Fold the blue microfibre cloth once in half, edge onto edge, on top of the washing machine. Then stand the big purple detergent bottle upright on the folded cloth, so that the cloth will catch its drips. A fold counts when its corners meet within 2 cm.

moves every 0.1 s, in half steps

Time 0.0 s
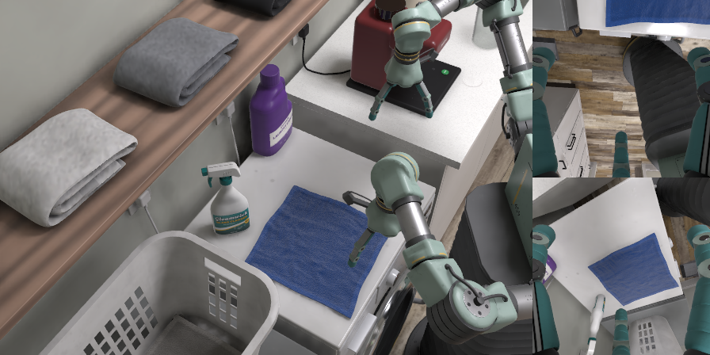C550 R574786549500600500502500400142t500418647i571541647m429541647e632729590 L553797448500600500497500600142t500582647i571459647m429459647e576754383

R504498498t500501500i499500500m501500500 L504498498t500499500i499501500m501500500
R503498492500494500500t500509500i492496500m508496500 L499500498500502500500t500491500i492505500m508505500
R501498484498482501500t500512500i490494500m510494500 L492502497500504500500t500488500i490506500m510506500
R499500476498470501500t500511500i491494500m509494500 L487506497500508500500t500489500i490505500m510506500
R498504470496462502500t500508499i491495499m509495499 L483510497500510500500t500492500i491505500m509505500
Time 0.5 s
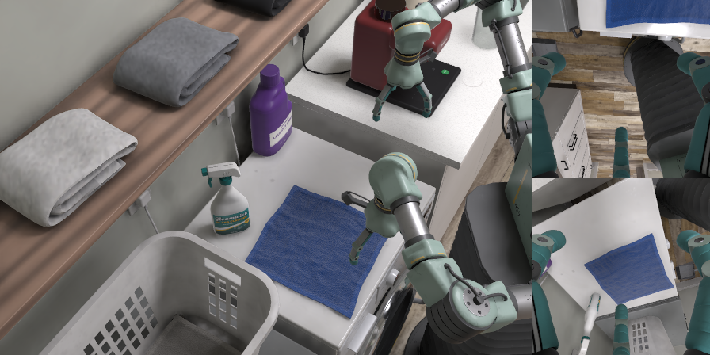C550 R574786547500600499509499400124t500430647i561535647m439535647e631729589 L552797448500600500499500600125t500570647i561465647m439465647e576754384

R497510463496456502500t500506500i491495500m509495500 L483516497500512500500t500494500i490505500m510506500
R498516461497452504500t500505500i491495500m509495500 L480522497501512502500t500495500i490506500m510506500
R499522458497448504500t500506500i490494500m510494500 L483528497501512502500t500495500i491506500m510505500
R498528456497444504500t500507500i490494500m510494500 L483532497500514500500t500493500i490506500m510506500
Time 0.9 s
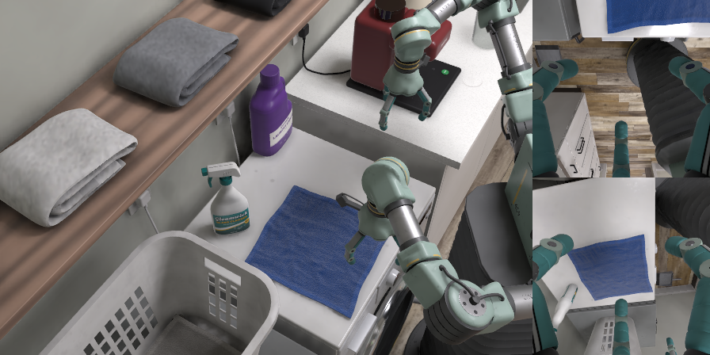C550 R573789542499600497534498406103t500437647i550529647m450529647e628729588 L549801448500600500506500600103t500563647i550471647m450471647e575756384

R498534456496440504500t500508500i490494500m510494500e462516497 L483536497500516500500t500492500i490506500m510506500
R498540456496436504500t500508500i490494500m510494500e459518498 L483540497500516500500t500492500i490506500m510506500
R498544456496434504500t500508500i490494500m510494500e457522499 L483544497500516500500t500492500i490506500m510506500
R498548456496432506500t500508500i490494500m510494500 L483546497501516502500t500491500i489506500m510506500
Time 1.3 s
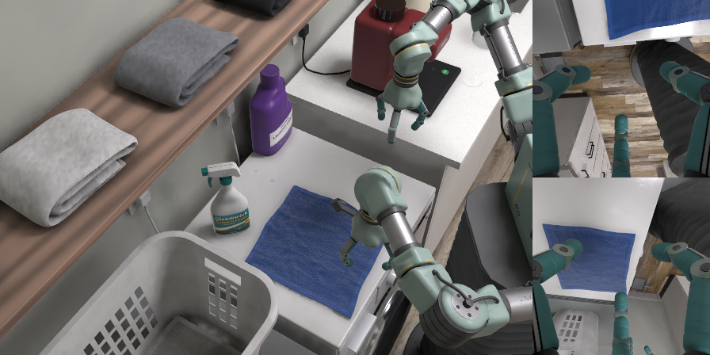C550 R572795535498600495564497423078t500447647i538522647m462522647e623731588 L546807448500600500514500599078t500553647i538478647m462478647e574759384

R498552456496430506500t500508500i489494500m511494500 L486548498501518502500t500491500i489506500m511506500
R499556458495428507500t500511500i489494500m511494500 L486550498501518502500t500489500i489506500m511506500
R497560459495426507500t500512500i495497500m505497500 L487552497500518500500t500488500i495503500m505503500
R498564461496426509500t500512500i496497500m504497500 L487554497500518500500t500487500i496502500m504502500
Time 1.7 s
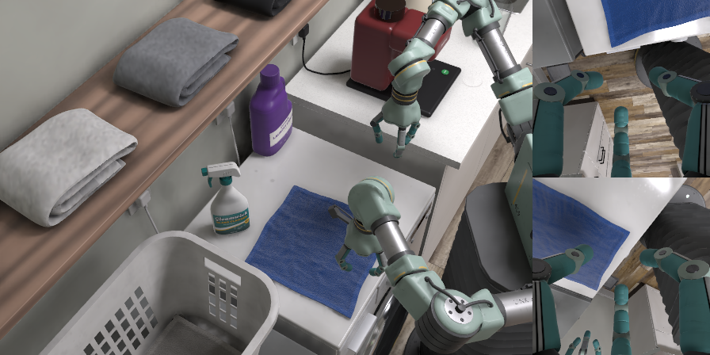C550 R571804528497600492589499454052t500460647i527515647m473515647e616734588 L543815448500600500524500597051t500540647i526485647m474485647e572764384

R499566462496426509500t500512500 L487556497500520500500t500488500
R499566462496426511500t500505498i491495497m509495497e452532493 L488556499500520500500t500491497i486508495m514508495
R500568464496424511500t500515494i478488489m522487489e452536493 L490556498500520500500t500496500i499501500m501501500
R499568467496424511500t500505499i494497498m506497498e451536491 L490556498500518500500t500499500
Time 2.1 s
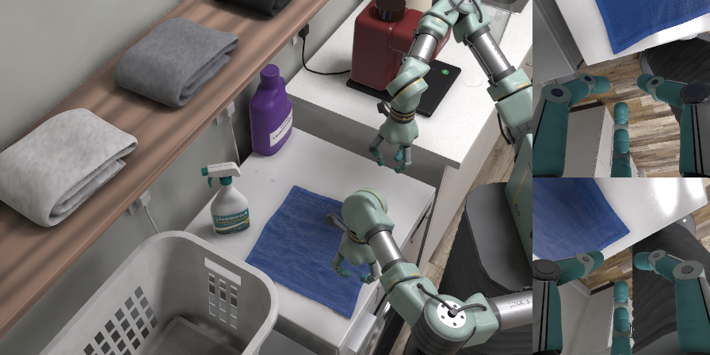C550 R571815522496599489600503493029t500472645i517510644m483510644e609739587 L541825448500600500534500594031t500528646i519489645m482489645e571770384

R500568469497426513500t500513496i488493494m512494494e453536490 L490556498501518502500
R499568471497428513500t500495504i513507506m487508506 L492556497501518502500
R499570471497428513500t500494503 L493556499501518502500i501499500m499499500
R500570473497430513500 L495556498500518500500
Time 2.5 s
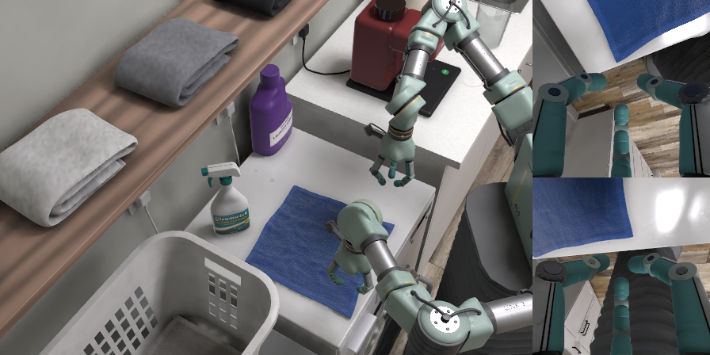C550 R570827518495599486594509533030t500475646i519511645m481511645e603744585 L539834448500600500544500590040t500528646i524486647m476486647e570775384

R502568477497432513500 L495554498500518500500
R501566479497434513500 L496552497500518500500
R502562481499438512500 L496550497500516500500
R503562483500440513500 L497548499500516500500
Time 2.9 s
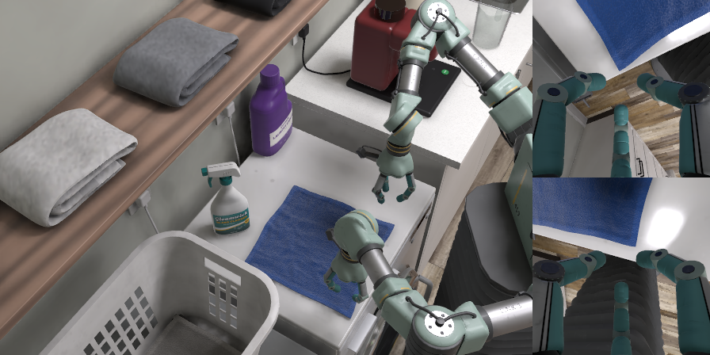C550 R569838514495598483575516565040t500472647i524514647m476514647e597749583 L538843448500600500552500585040t500528646i524486647m476486647e569780385

R501558484500444513500e465538489 L497546499500514500500e497538504
R502556486499446512500e469538491 L499544498501514502500
R502552490499450512500 L501542497500512500500
R501548493498454510500 L502538499500512500500
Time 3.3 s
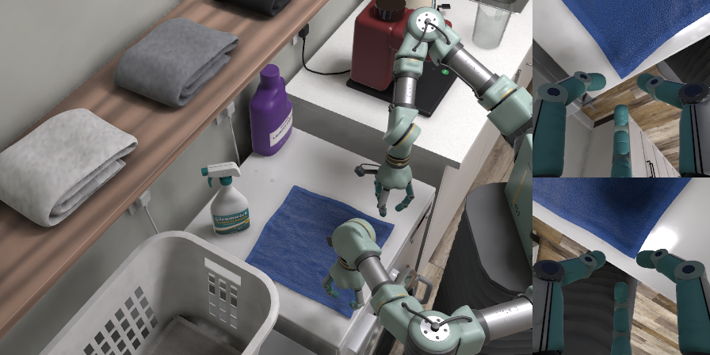C550 R569847512494598481550520584040t500472647i524514647m476514647e592754581 L537850448500600500559500581040t500528646i524486647m476486647e569786385

R502544495498462510500 L502534499500510500500
R502540495499470507500 L502528499
R503534496500480504500 L502526499500504500500
R503528496 L502522499
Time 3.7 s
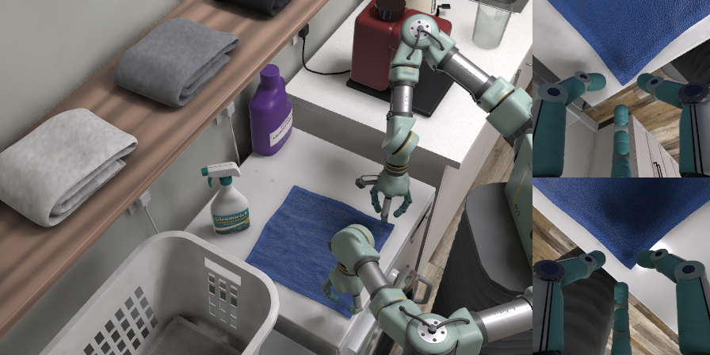C550 R569854512494598479533522592040t500472647i524514647m476514647e589758580 L537856448500600500562500578040t500528646i524486647m476486647e569789385

R503520496 L502514499
hold
hold
R502498499
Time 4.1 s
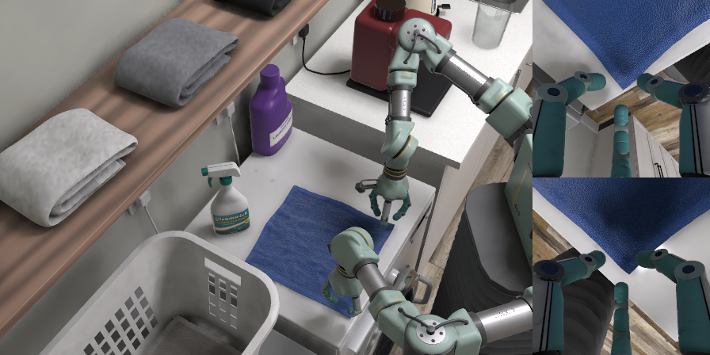C550 R569857511494598479531522592040t500472647i524514647m476514647e587760580 L537858448500600500562500578040t500528646i524486647m476486647e569790386

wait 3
L501498497
R504496498 L503496496
R505494497
hold
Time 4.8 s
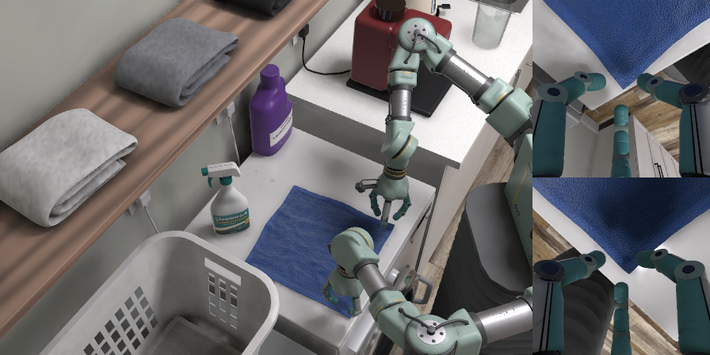C550 R569857511494598479531522592040t500472647i524514647m476514647e588760580 L537858447500600500562500578040t500528646i524486647m476486647e569790385

L504496498
hold
hold
R504514498 L505514502
R504530498 L508530503
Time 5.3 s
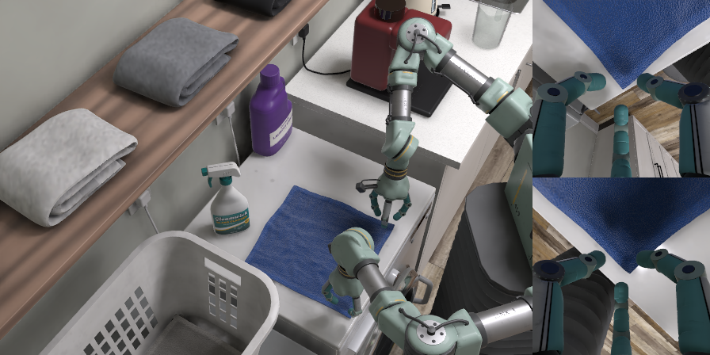C550 R570858511494598479531522592040t500472647i524514647m476514647e587760580 L537858448500600500562500578040t500528646i524486647m476486647e569790385

R504546500 L509546504
R504552500e476528483 L508550503
R504548500e474514475 L505546502
R504538498e475502468 L506538499
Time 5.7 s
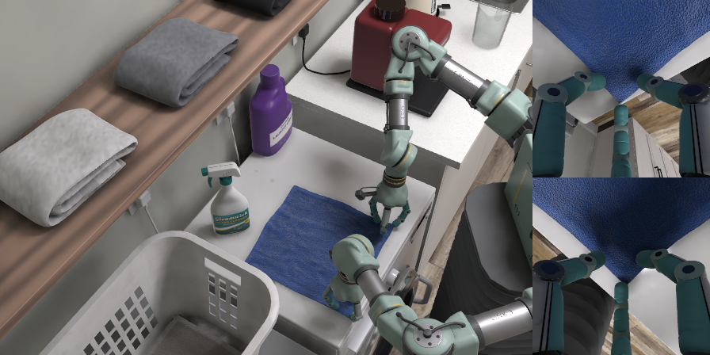C550 R570866511494598479531522592040t500472647i524514647m476514647e584764578 L538866448500600499562500578040t500528646i524486647m476486647e569795386

R504524498e482498478 L504524498
Re489500483
hold
Ri501502500
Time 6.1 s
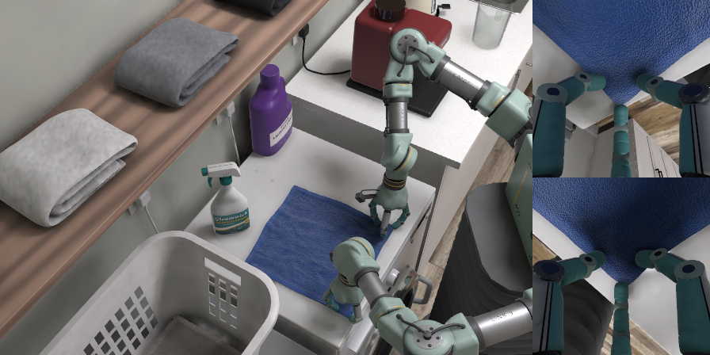C550 R570867511493598479531522592039t500472647i524512646m477514646e582763575 L538868448500600500562500578040t500528646i524486646m476486647e569797386

Lm499500500
hold
Rt500509500i493498501m507496500 Lt500492500i493504500m507504500
Rt500512500i491496501m510494500 Lt500489500i490506500m510506500
Rt500512500i491496501 Lt500489500i490506500m510506500
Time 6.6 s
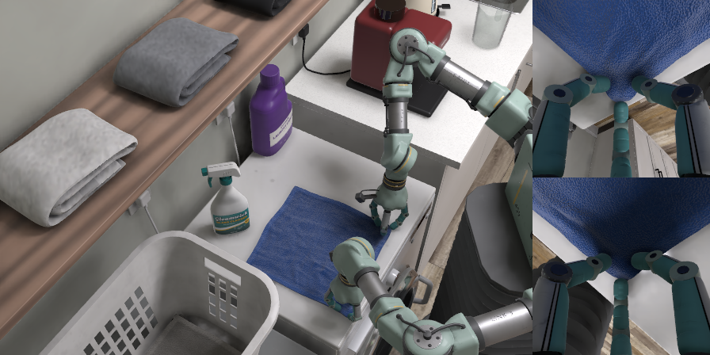C550 R570868511493598479531522592023t500481647i518509646m483509646e582763575 L538868448500600500562500578025t500520646i518490647m483490647e569797386

Rt500506500i490495501m509495501 Lt500489500i490506500m510506500
Rt500506500i496499501m504498501 L503504496500500500500t500495498i494503497m506504497
Ri496499500m504498500 L503504496t500490496i488507494m512507494
Rt500505498i495499498m505498498 Lt500486493i484509490m516510490
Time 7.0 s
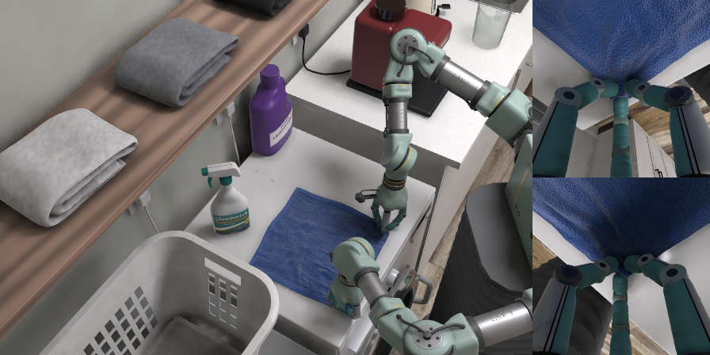C550 R570868511493598479531522592009t500487647i512506647m489505647e582763575 L538868449500600500563500578008t500513645i510495645m491495644e569797386

Rt500509496i488495494m512495494 Lm513508492
Rt500513493i483492490m517492490 Lm512507493
Rt500513493
Ri485492491m516493490
R502500499
hold
R502502499
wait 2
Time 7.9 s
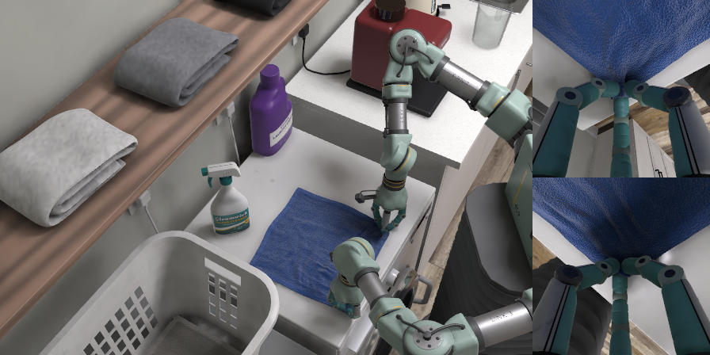C550 R570868511493597479531522592004t500489646i509504645m491503646e582763575 L538868449500600500563500578006t500512645i510495644m492495644e569797386

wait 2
R504502498
Re494500492
hold
R503502501
R503494501 L503494496
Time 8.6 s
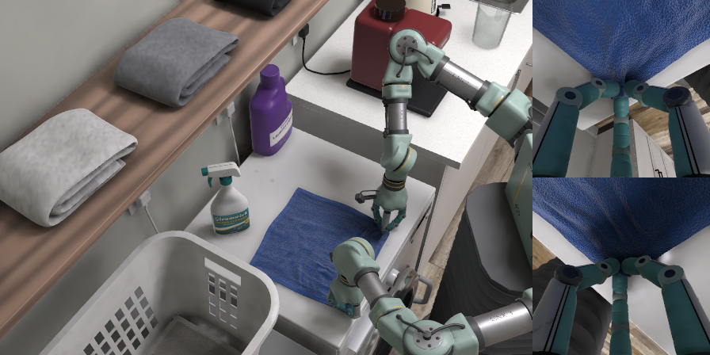C550 R570868511493597479531522592004t500489646i509504645m491503646e582763575 L538868449500600500563500578006t500512645i510495644m492495644e569797386

R504478500504500498500 L503480496
R506458499504500496500 L505460497
R509438495505500493500 L509440500501500502500
R515426495505500493500 L517426503
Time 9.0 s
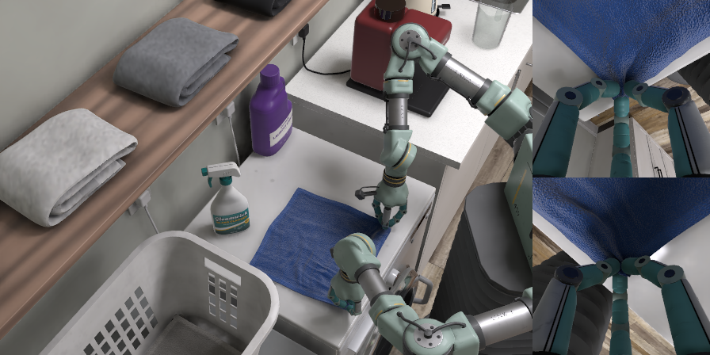C550 R570862511496598481532519593004t500489646i509504645m491503646e583758574 L539863449500600500563500578006t500512645i510495644m492496644e569794386

R522418495505500493500 L525416505
R531416495506498490500e530442498 L533414508
R538416494506498490500e531456509 L539412511501500502500
R542420494506498490500e530466512 L545418513
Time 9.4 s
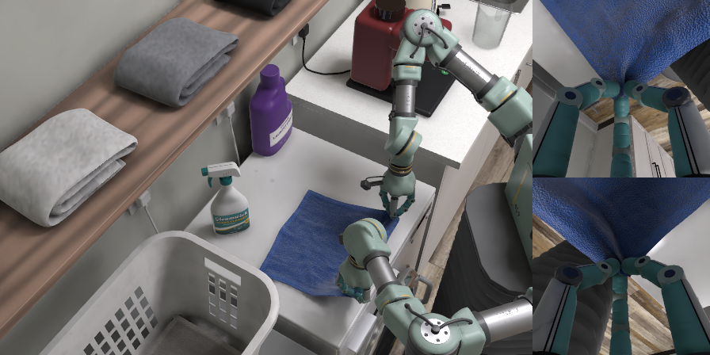C550 R575849511501599484532515593004t500490646i509504645m491504646e588748573 L543850450499600501563500578006t500512645i510495644m492496644e569786384

R545426495506500490500e528466506 L547426514
R543438496506500490500 L545438513
R538450494504500491500 L539450510
R529466495504498494500 L529464508
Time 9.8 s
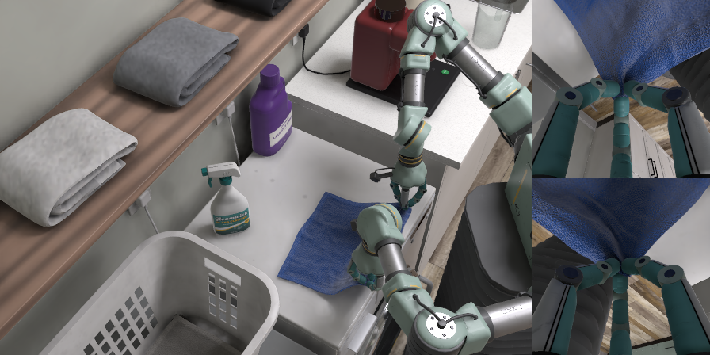C550 R581840510505599487533511594004t500490646i509504645m491504646e593742574 L550840452498600501562500578006t500512645i510495644m492496644e570779384

R518480495 L518478504
R510490497
hold
hold
hold
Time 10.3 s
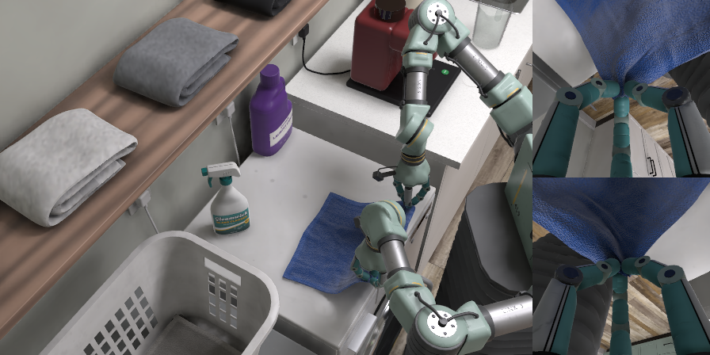C550 R583838510507599487532510594004t500490646i509504645m491504646e593741574 L551838453499600501562500578006t500512645i510495644m492496644e570778384

R490500507501502502500 L489498505501500502500
R477502516502502504500 L474502511
R458506528503502505500 L454506521502500504500
R446510534504500507500 L441512525502500504500e486518539
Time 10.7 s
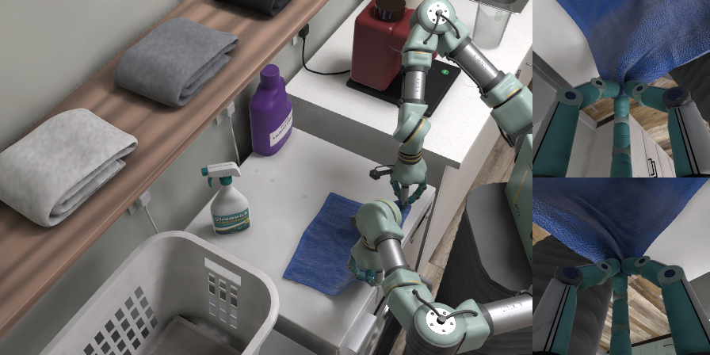C550 R579839512505599488533510594004t500490646i509504645m491504646e594741575 L548839454498600501563500578006t500512645i510495644m492496644e569778386

R436518541502500508500 L429518532502500504500
R429526545503500510500 L421524535503500505500
R423534548503500510500 L417534540
R421542549504500512500 L415540541501500506500
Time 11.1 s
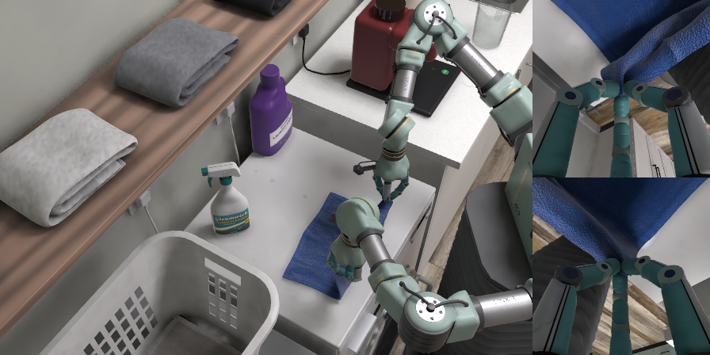C550 R568843519501599489532510594004t500490646i509504645m491504646e594744577 L536843460496600502562501578006t500512645i510495644m492496644e566781394

R421550549504500512500e480544505 L415550541501500506500
R424556545504500512500e477548503 L418554537
R430560542504500512500e473550500 L424560536501500506500
R436560537504502512500e471548497 L431562532503500505500
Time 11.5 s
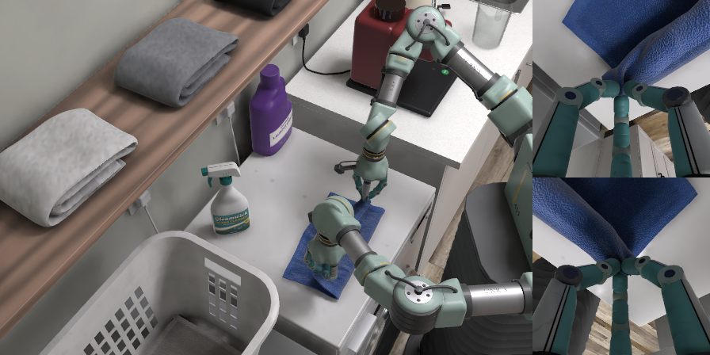C550 R555851527495599491532510594004t500490646i509504645m491504646e591751579 L522851467494600502562502578006t500512645i510495644m492496644e564787406

R442560532503502510500e470546495 L440560528504500507500
R451556527505502509500e471544492 L449558523
R462548522505500509500 L461550520501500506500
R471538514 L470538515i486507492
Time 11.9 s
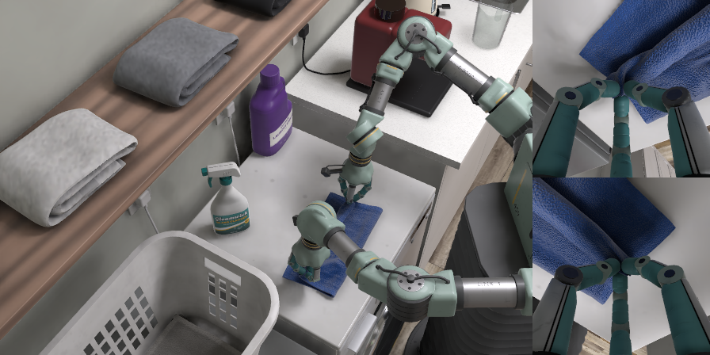C550 R546861532491599493532510594004t500490646i509504645m491504646e587757578 L513861471492600504562502578006t500512645i510495644m492496644e564794416

R482524509 L484524508
R493512504 L492510502
hold
R504498498501500502500
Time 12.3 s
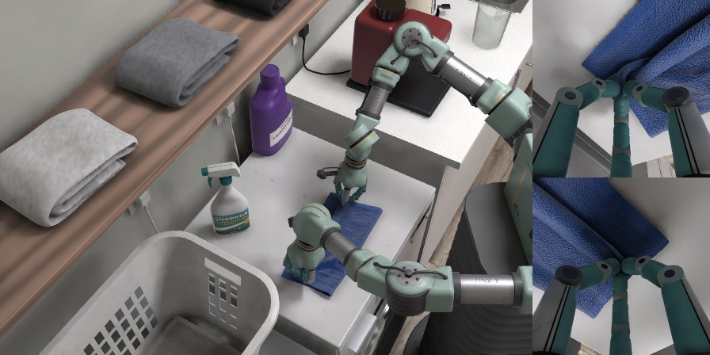C550 R544864533489599493532510594004t500490646i509504645m491504646e586760578 L510864473491599503562503578006t500512645i510495645m492496644e565796420

L504498498
hold
hold
R512482494 L512482494
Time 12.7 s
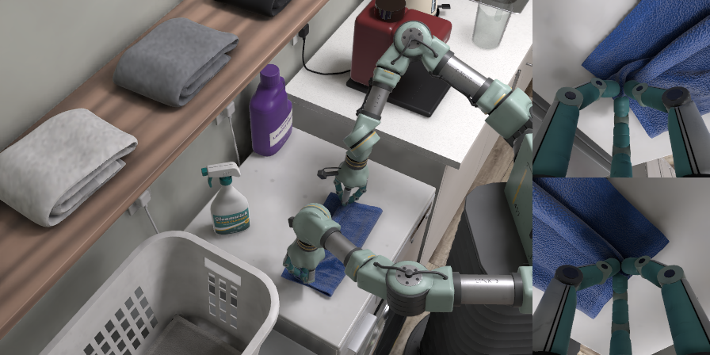C550 R544864533488599494532510594004t500490646i509504645m491504646e586760578 L510865473490599503562503578006t500512645i510495645m492496644e565796420

R522466486499500498500 L524464486499500498500
R538446478 L540444477
R553434471498500496500 L554432470498500496500
R566426462497500495500 L571426464497500495500
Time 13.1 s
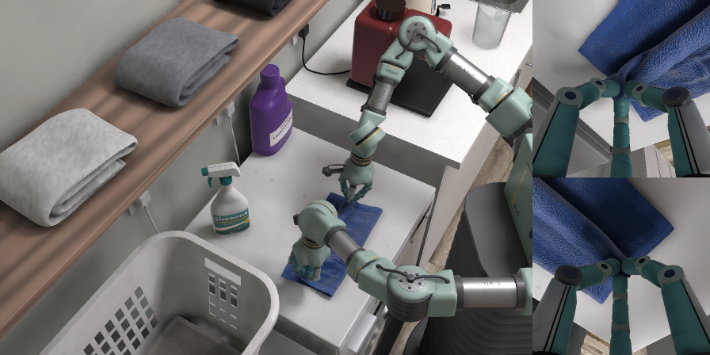C550 R548858531489599493532510594004t500490646i509504645m491504646e588755578 L515858470491600503562503578006t500512645i510495645m492496644e564791413

R577428457497500495500 L584428458498500492500
R587438450497500495500 L596438454498500492500
R592450447497500495500 L601452451498500492500
R591468445497500495500 L602470453e511488429
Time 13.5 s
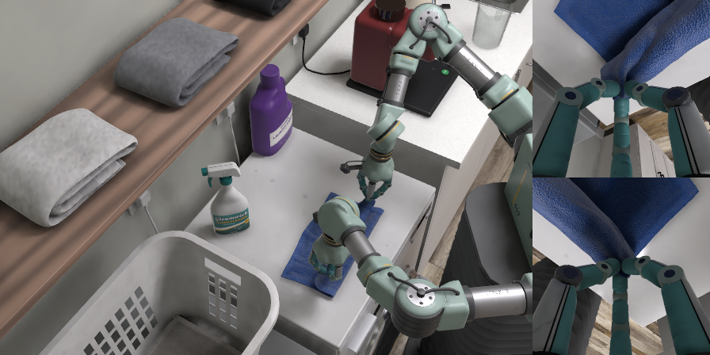C550 R561848523492599491532511594004t500490646i509504645m491504646e593747578 L528848464494600502562502578006t500512645i510495645m492496644e565784400

R587482450497500495500e495488485 L596484456496500493500
R574496456e487500484 L580496464
R555502468498500496500 L560502472497500495500
R524502486 L528502488
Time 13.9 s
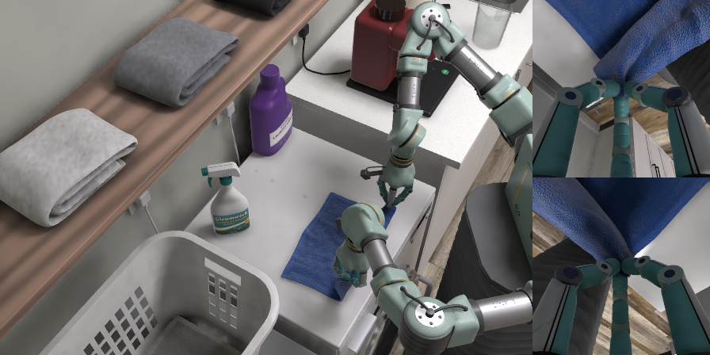C550 R573846516494599490532511594004t500490646i509504645m491504646e592745576 L542847457497600500563502578005t500512645i510495645m492496644e567784391

R493498504 L496498502
R468498521501500502500 L467498514
R449502532 L449502523
R438508541502500504500 L436508528
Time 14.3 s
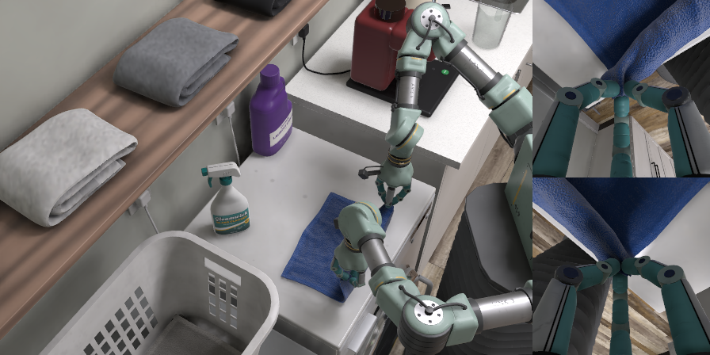C550 R570847518494599490532511594004t500490646i509504645m491504646e592746577 L539847459498600500563501578005t500512645i510495644m492496644e566784394

R430516544502500504500 L430516531499500503500
R427526546503500505500 L429528532
R426534544 L429536532
R430544542503500505500 L432546530
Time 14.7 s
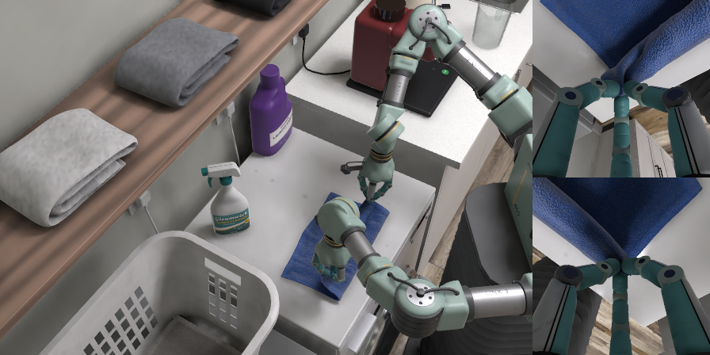C550 R558851525492599491532511594004t500490646i509504645m491504646e592749579 L527851464498600499563502578006t500512645i510495645m492496644e565786404

R434550538503500505500 L438550529502500504500
R443552533503500505500 L446552525
R451552527503500505500 L454550521
R463546521 L465544515
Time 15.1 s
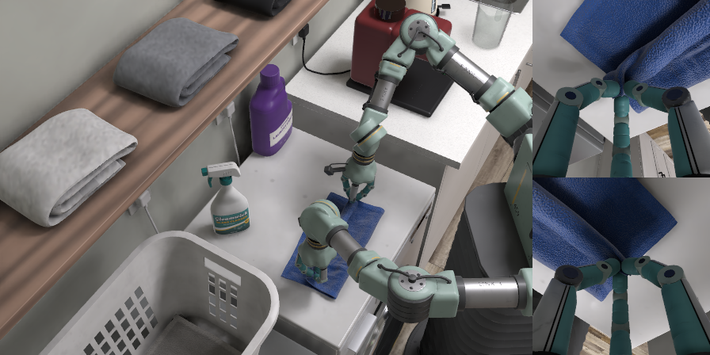C550 R548859531490599492532511594004t500490646i509504645m491504646e588755578 L517859469497600500563502578006t500512645i510495645m492496644e564791414

R472538516502500504500 L475536513499500503500
R484524508 L486522507
hold
hold
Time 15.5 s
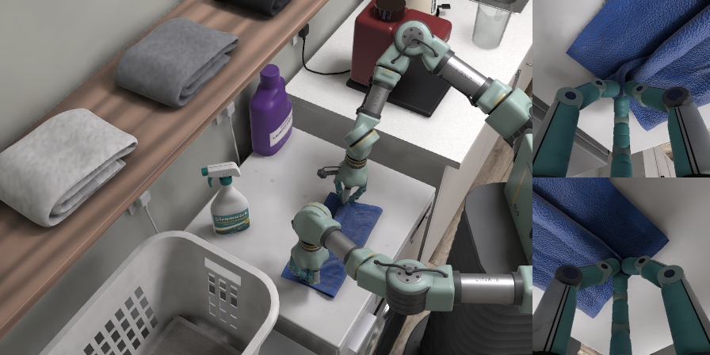C550 R544864534489599493532510594004t500490646i509504645m491504646e586759578 L514865471496600500563503578006t500512645i510495645m492496644e565795420

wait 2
Rt500510495i487494492m513494492 Lt500491495i488506493m510505494
Rt500502498i496499497m505499497 Lt500498498i496501497m502501498
Rt500492500i506504500m494505500 Lt500507501i505496501m493496502
Rt500489501i509506501m491507501 Lt500509501i508494502m490494502
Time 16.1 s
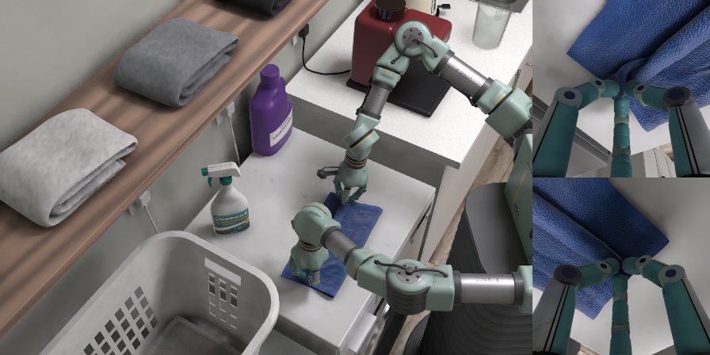C550 R544865534489599493532510594007t500488645i511505645m490504645e586759578 L514865471496600500563503578009t500513645i511494644m490495644e565795420

Rt500489501i509507501m490507501 Lt500509502i509494503m490493503
Rt500495501i506504501m494505501 Lt500505501i506497502m494496502
Rm498502500 Lt500501500i502499500
Ri500500501 Lm500500499
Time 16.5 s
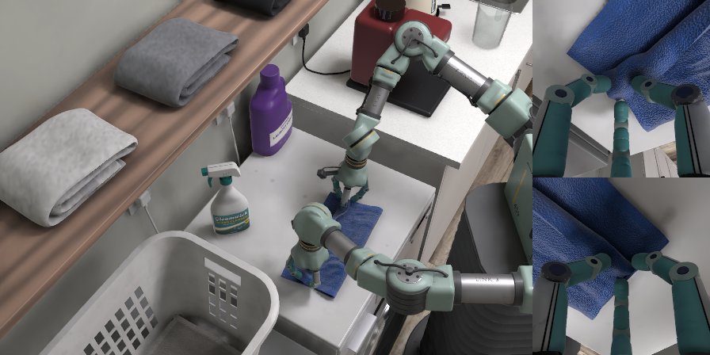C550 R544864534489599493532510594028t500478647i519511646m481511646e586759578 L514865471496600500563503578027t500522647i519489647m481489647e565795420

R495498503m500499500 L494498501501500502500m501500500
R481498512 L478500509503500505500
R466498522 L457502517505500509500
R453498531 L439500526506500512500
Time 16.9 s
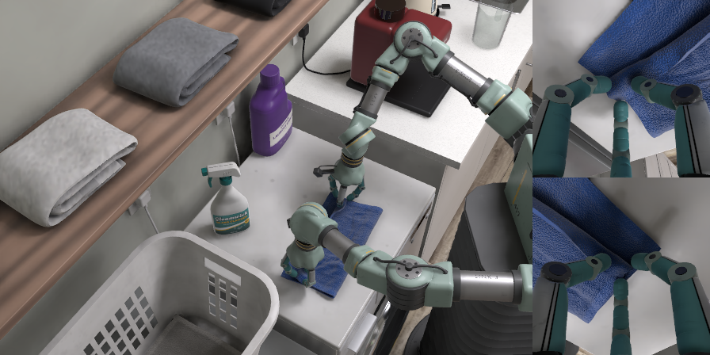C550 R540865536489599493532510594027t500478647i518511647m481510646e586760578 L509865473493600501562503578027t500521646i518489646m482489647e565795423

R446496536 L432496530509500518500
R445494537 L432490530512500523500
R450478530 L446476525514500524500
R461454515 L467454519513502518500
